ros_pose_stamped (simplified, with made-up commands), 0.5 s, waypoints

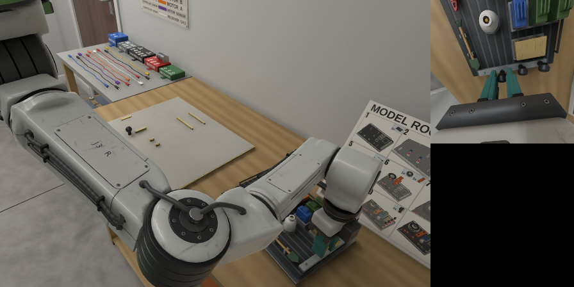R 730 -409 67, 0 0 -100, 99 -16 0, 21. Base. Camera 269 -532 649, 55 58 -60, 74 -67 3
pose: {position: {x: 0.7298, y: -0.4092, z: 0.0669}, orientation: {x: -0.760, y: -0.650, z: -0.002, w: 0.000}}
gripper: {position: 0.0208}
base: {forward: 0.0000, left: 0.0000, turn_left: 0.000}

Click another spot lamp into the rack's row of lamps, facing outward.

pose: {position: {x: 0.7301, y: -0.4094, z: 0.0593}, orientation: {x: -0.760, y: -0.650, z: -0.002, w: 0.000}}
gripper: {position: 0.0098}
